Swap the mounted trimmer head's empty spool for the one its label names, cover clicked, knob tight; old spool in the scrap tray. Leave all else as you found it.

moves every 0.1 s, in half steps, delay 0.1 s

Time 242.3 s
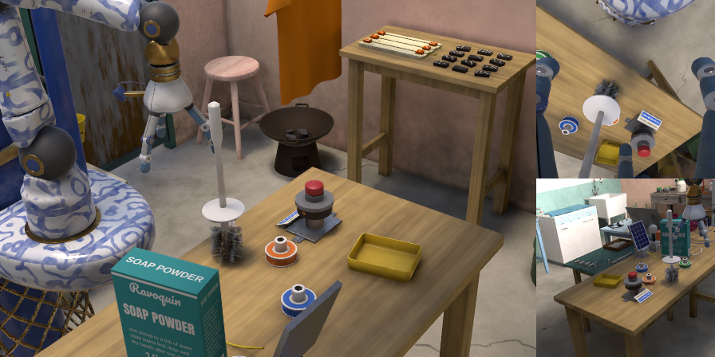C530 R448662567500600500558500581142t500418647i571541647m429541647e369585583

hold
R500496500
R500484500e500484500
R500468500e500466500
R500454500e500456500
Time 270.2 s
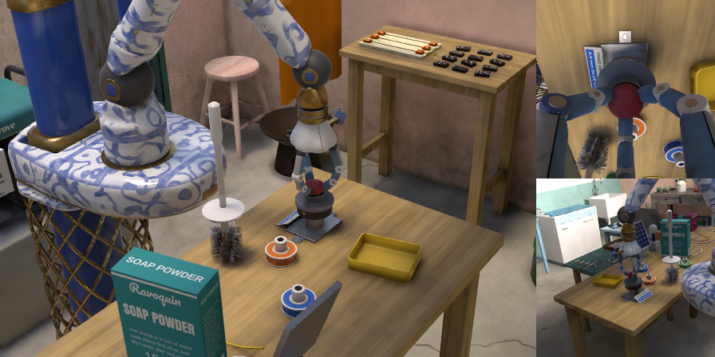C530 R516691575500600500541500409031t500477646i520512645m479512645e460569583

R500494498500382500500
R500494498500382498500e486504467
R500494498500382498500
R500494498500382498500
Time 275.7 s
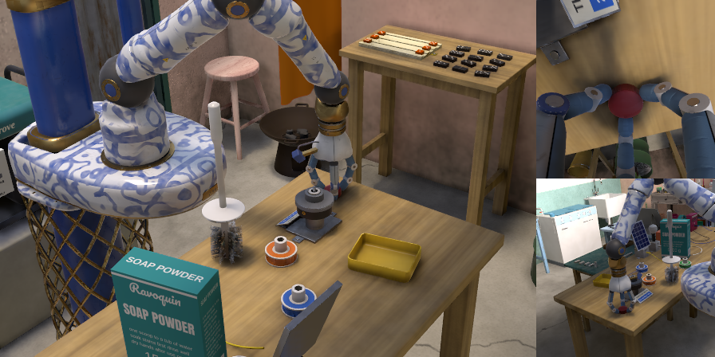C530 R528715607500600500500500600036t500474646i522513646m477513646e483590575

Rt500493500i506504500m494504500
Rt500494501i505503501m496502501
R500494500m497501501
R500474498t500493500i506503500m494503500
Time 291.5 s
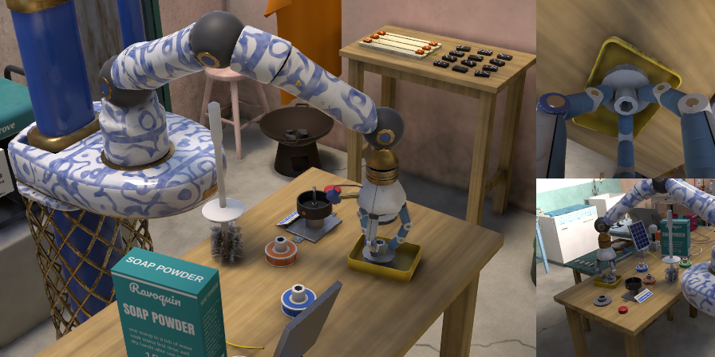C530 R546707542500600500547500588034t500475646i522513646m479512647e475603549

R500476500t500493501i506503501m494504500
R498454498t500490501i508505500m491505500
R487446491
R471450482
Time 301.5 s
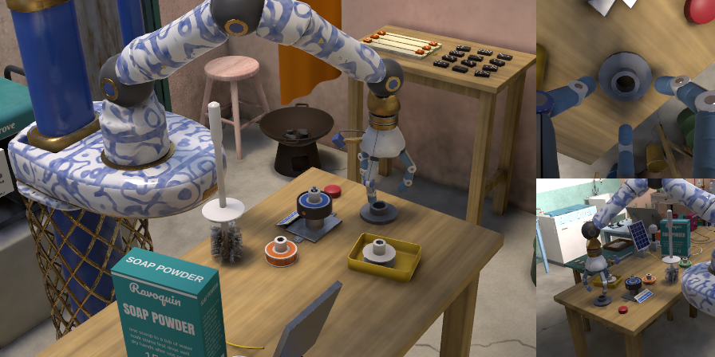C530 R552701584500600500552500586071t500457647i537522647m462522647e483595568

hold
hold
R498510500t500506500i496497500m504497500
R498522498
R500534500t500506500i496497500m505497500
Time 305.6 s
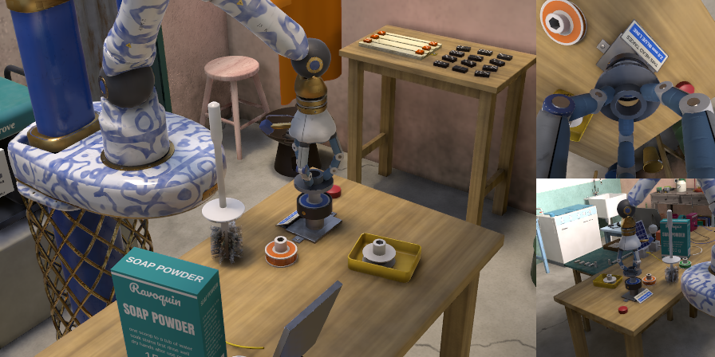C530 R516686574500600500548500588032t500479646i523513646m479513646e453571567

R498532502i462477471
R500524500
R500520498
R500516500
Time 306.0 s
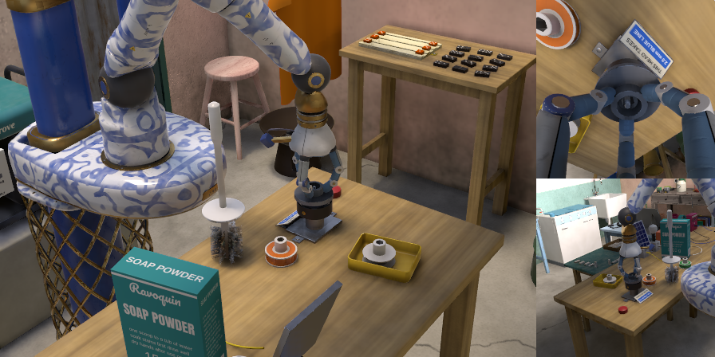C530 R516694574500600500548500588031t500480646i522514646m479513646e457574565

R500516502
R500516500
R498516500
R498520502
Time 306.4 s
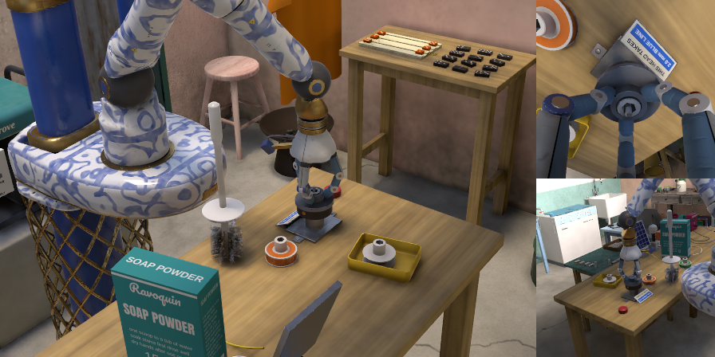C530 R516697574500600500548500588031t500480645i522513646m479513646e459576565

R498520502
hold
R498520500
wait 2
R498522500
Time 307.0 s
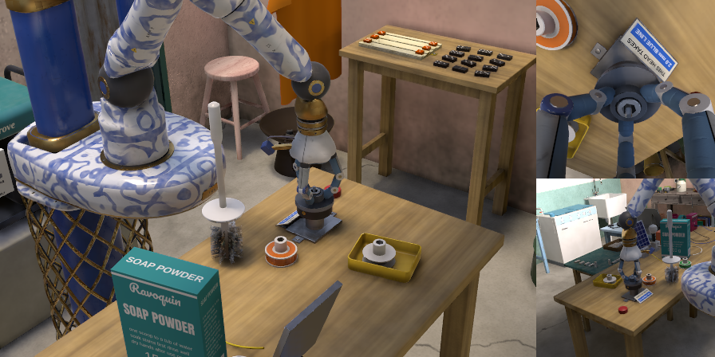C530 R516697574501600500548500588031t500480645i522513645m479513645e459576565

R498526500
hold
Ri463478473m537478472
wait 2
R498516500
R500506500
R500500500
R500498500
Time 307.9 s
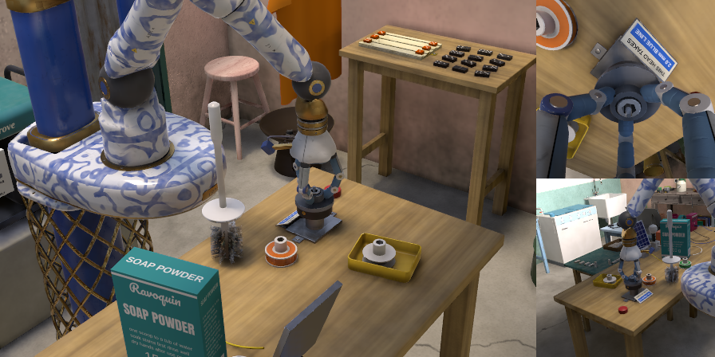C530 R516697574500600500548500588031t500479645i522513645m479512645e459576565

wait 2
R500498500t500517492i479488489m521488489
R500496500t500500499i499500500m501500500
Rt500499500i501500500m499500500
R500496500t500499500i501500500m499500500
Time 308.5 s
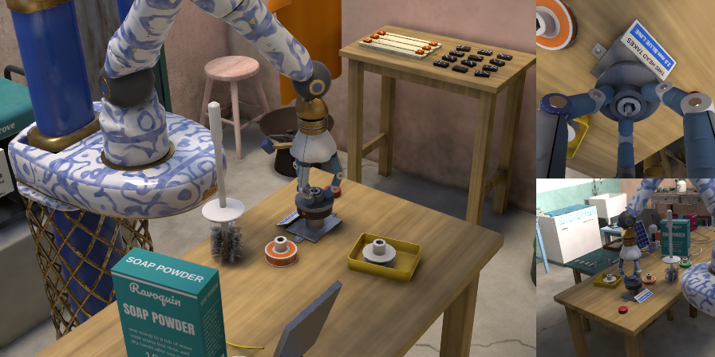C530 R516696574500600500548500588035t500477645i524514646m478513646e459576565

Rt500499500i501500500m499500500
Rt500498499i501501499m499501499
Rt500492500i505503500m495503500
Rt500492500i505503500m495503500
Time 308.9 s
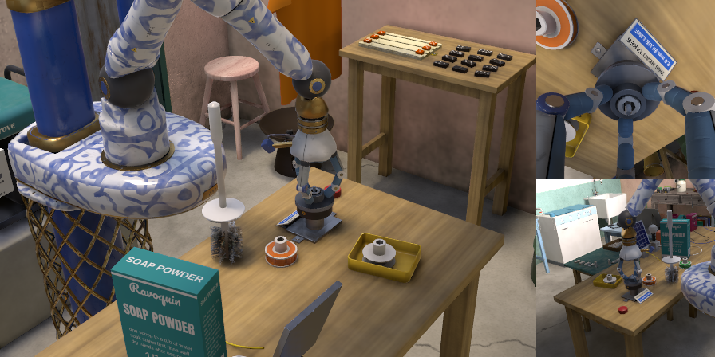C530 R516696574500600500548500588038t500475645i525514646m476514646e458575565

Rt500494501
R498494500t500495501i503502501m496502501
R498474500t500491501i506504501m493504501
R502450506500496500500t500490500i507504500m492505500
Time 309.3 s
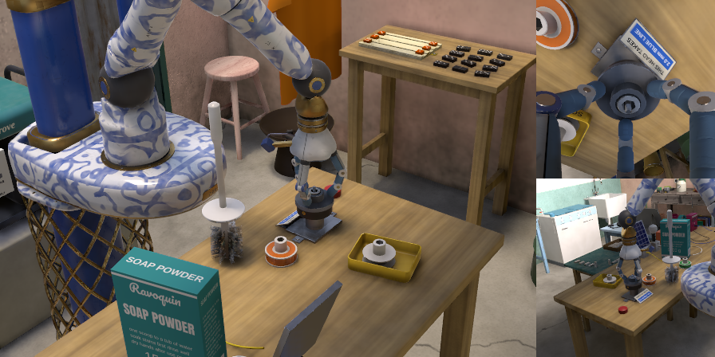C530 R516695574500600500548500588053t500466646i530518646m470517647e458575565

R509430523500484500500t500493500i506503500
R517424543500470500500
R524432563500454500500e491488515
R530450576500444500500
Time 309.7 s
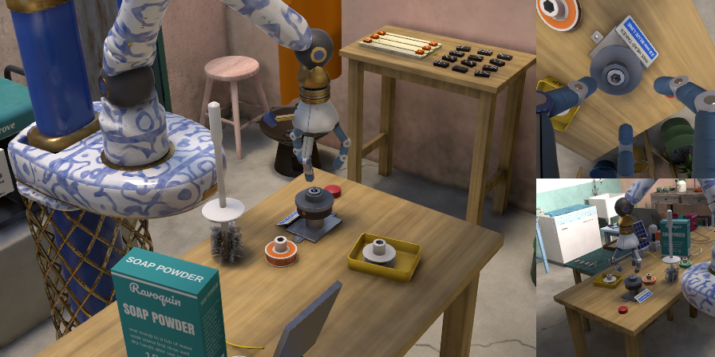C530 R518680580501600500534500594069t500457646i537521647m463521646e453570570

R531486580500438500500
R531520578500436500500
R528552568502436500500
R523574559502438500500
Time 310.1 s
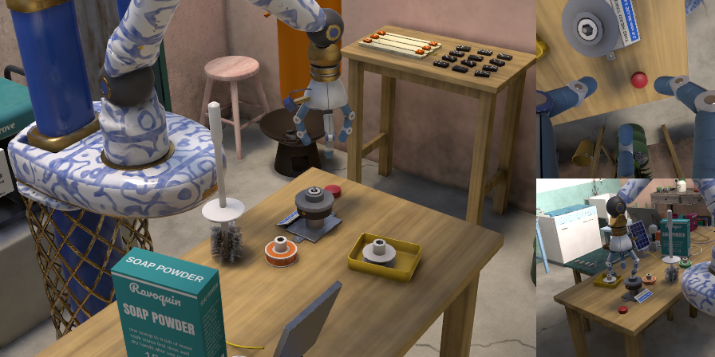C530 R525679596500600500490501599070t500457646i537521647m463522646e458572570

R517590545502438500500
R512590537500442498500
R507576524500456498500
R505554514500470498500
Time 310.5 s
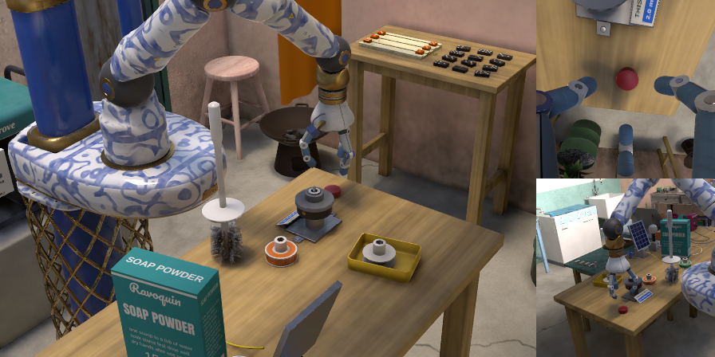C530 R528696605499600500453500588070t500457646i537521647m463522646e473584568

R502528506502484498500
hold
hold
hold
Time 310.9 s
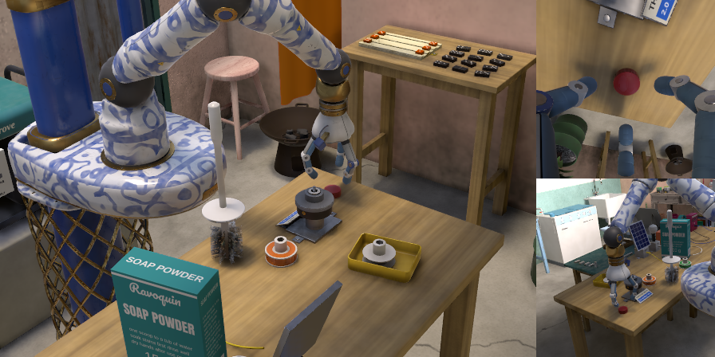C530 R529703607500600501441500581070t500457646i537521647m463522646e478589567

R498510498t500503500i497498500m502498500
R498522498t500505500i496498500m504497500
R498534500t500505500i496498500
R498538500t500505500i496498500m504498500
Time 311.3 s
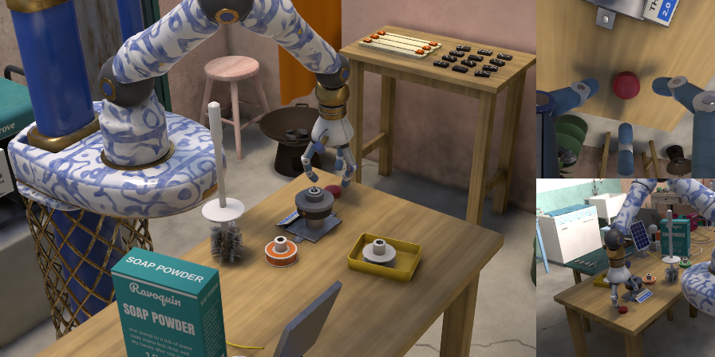C530 R528706606500600501441500581063t500461647i535520647m465520646e478590567

R500536500t500505500i496498500m504498500
R500530500t500505500i496498500m504498500
R500522500t500505500i496497500m504498500
R500512500t500505500i496497500m504498500
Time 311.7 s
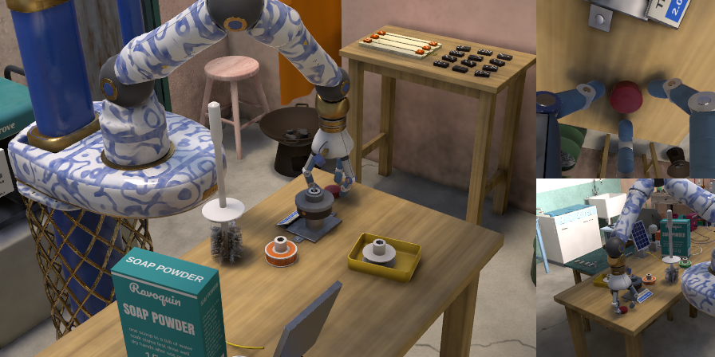C530 R528713606500600500441500581053t500467647i530517647m470517646e482593568

Rt500505500i496498500m504498500
Rt500505500i496498500m504498500
R500500500t500505500i496498500m504498500
Rt500505500i496498500m504498500
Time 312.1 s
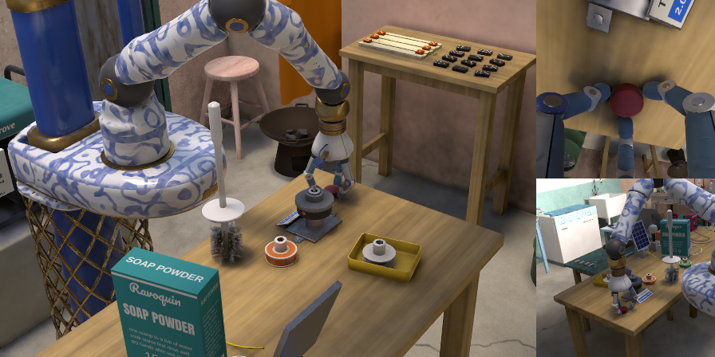C530 R528714606500600500441500581041t500473646i525515647m474515646e483594568

Rt500505500i496498500m504498500
Rt500505500i496498500m504498500
Rt500503499i496497499m504498499
Rt500508496i488493495m511493495
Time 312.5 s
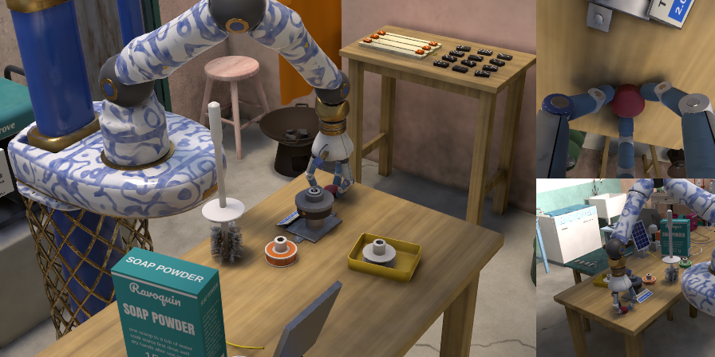C530 R528714606500600500441500581035t500478647i523514647m477514647e483594568

Rt500514493i481489490m518488490
Rt500515493i479488489m520488490
R500496500
R504480498i481489490e491496490
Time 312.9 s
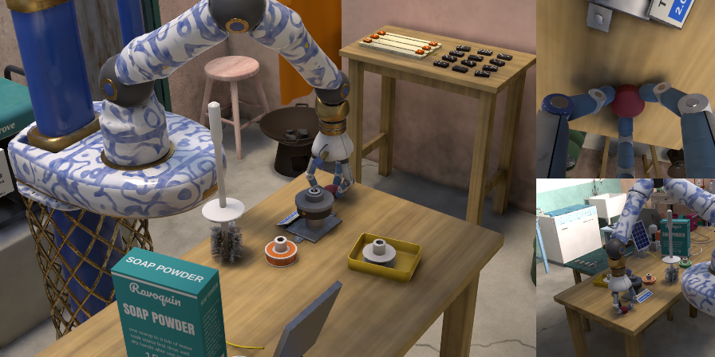C530 R528714606500600500441500581032t500479646i521512646m478512646e483594568

R514460491500498500500
R537448478500490500500
R554440467500480500500
R553436455500472500500
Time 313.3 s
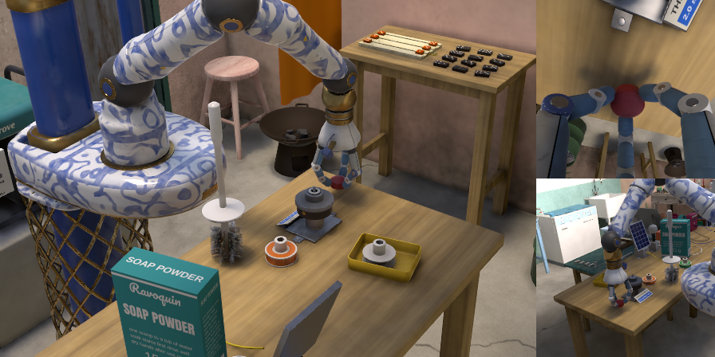C530 R532707604500600500439500579032t500479646i522512646m478512646e480593566

R535434448500468500500
R501434446498466498500
R469438448498464498500
R441446449498464500500
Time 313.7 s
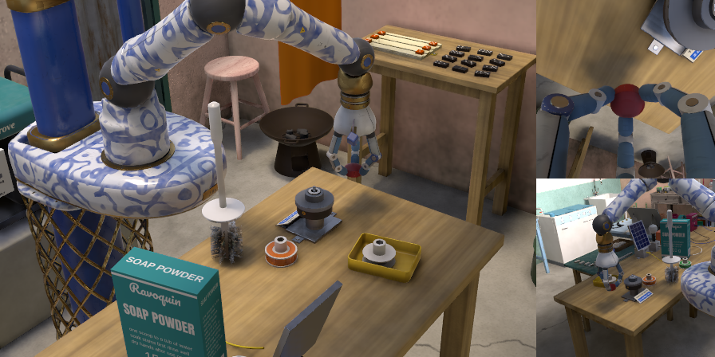C530 R538692593500600500421500561032t500479646i522512646m478512646e475591560

R425458450500466500500
R419470447500466500500
R423482442500468500500
R445496445500474502500
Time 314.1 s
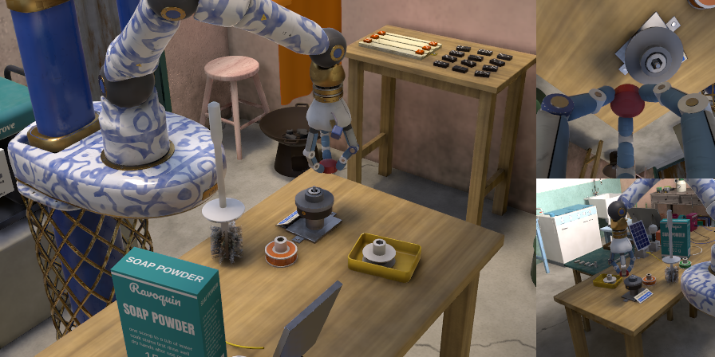C530 R523684582501600500408501539032t500479646i522512646m478512646e458583554

R467506454500482502500e464508472
R486508473
hold
hold
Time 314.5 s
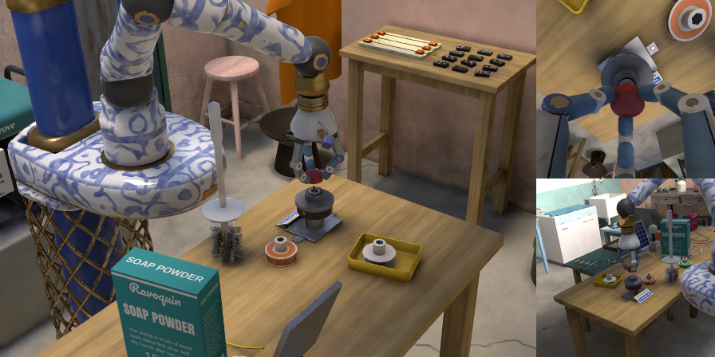C530 R516685574501600501404500529032t500479646i522512646m478512646e448582549

hold
R500508500
R502516500
R502516500
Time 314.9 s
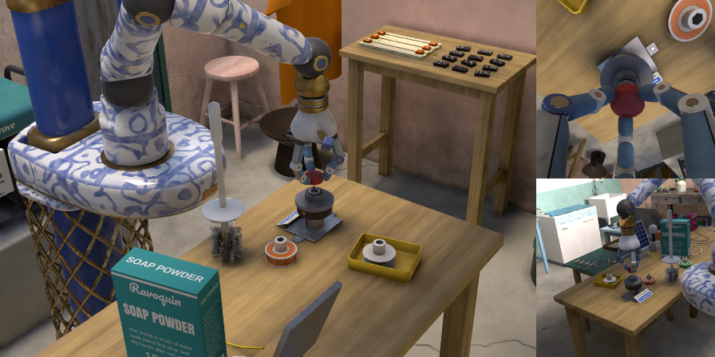C530 R517686574500600500404500529032t500479646i522512646m478512646e449583549

R500514500
R500512500
R500512500
R500512500
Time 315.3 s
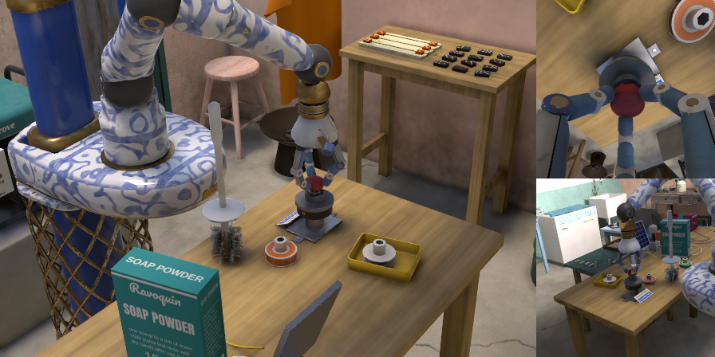C530 R517689574500600500404500529032t500479646i522512646m478512646e451584548

R498512500
hold
hold
hold
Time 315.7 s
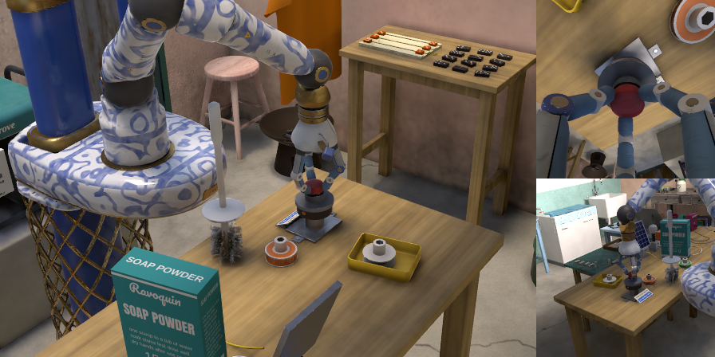C530 R517691574500600500404500529032t500478646i521512646m478512646e451585548

Rm520490490
hold
R500502498
R500504498
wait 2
R500504498500530500500t500523488i471484482m529484482
R500504498500564502500t500530482i463479473m537480473
R498504498500594502500t500530482i463480472m537479472
